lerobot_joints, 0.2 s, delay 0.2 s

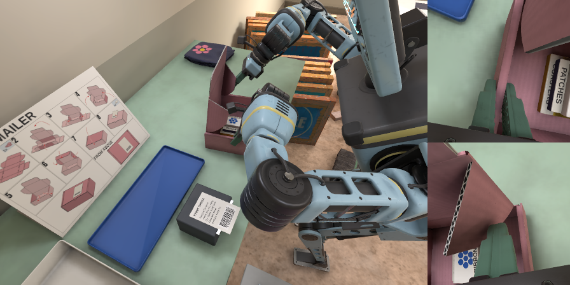R joints 147 43 -95 121 -106 72 -102, 554 -128 142, 59 18 -78, 11 -98 -15, 0. L joints 143 29 -99 121 78 -83 94, 499 83 67, 43 1 -90, 1 -100 0, 9. Torso joints 265. Base. Camera 423 593 641, 19 -63 -75, -96 -27 -2
{"right_j1.pos": 146.6, "right_j2.pos": 43.4, "right_j3.pos": -94.8, "right_j4.pos": 120.7, "right_j5.pos": -106.3, "right_j6.pos": 72.2, "right_j7.pos": -101.5, "right_grip.pos": 0, "left_j1.pos": 143.4, "left_j2.pos": 28.7, "left_j3.pos": -98.7, "left_j4.pos": 120.7, "left_j5.pos": 77.8, "left_j6.pos": -83.5, "left_j7.pos": 93.9, "left_grip.pos": 8, "t1.pos": 264.8, "forward.pos": 0.0, "left.pos": 0.0, "turn_left.pos": 0.0}

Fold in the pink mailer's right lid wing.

{"right_j1.pos": 147.5, "right_j2.pos": 32.9, "right_j3.pos": -98.3, "right_j4.pos": 114.4, "right_j5.pos": -112.7, "right_j6.pos": 76.6, "right_j7.pos": -95.8, "right_grip.pos": 0, "left_j1.pos": 143.2, "left_j2.pos": 28.4, "left_j3.pos": -98.9, "left_j4.pos": 120.4, "left_j5.pos": 77.6, "left_j6.pos": -83.3, "left_j7.pos": 93.9, "left_grip.pos": 6, "t1.pos": 266.0, "forward.pos": -0.1, "left.pos": 0.0, "turn_left.pos": 0.0}
